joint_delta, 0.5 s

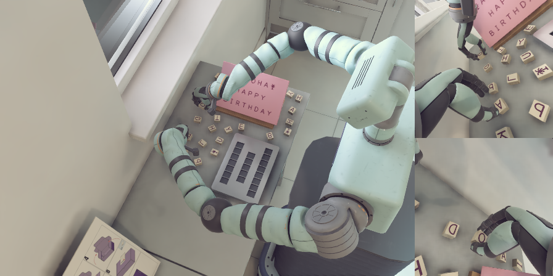R joints 62 43 -74 85 53 -77 105, 576 -180 39, 0 0 -100, 97 -24 0, 21, tips 13 23 104, 18 56 106, 4 56 105. L joints 64 19 -54 54 99 -63 -24, 569 -10 56, 0 0 -100, -29 96 0, 32, tips 13 -16 105, 18 -62 105, 4 -61 105. Torso joints 288. Base. Camera 134 608 1403, 24 -43 -87, -92 -39 -6

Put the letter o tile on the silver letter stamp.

R494479481700514322646485t500504499i500497499m500498500 L501502500503500499503499i500500500m500500500 T499 B500500500
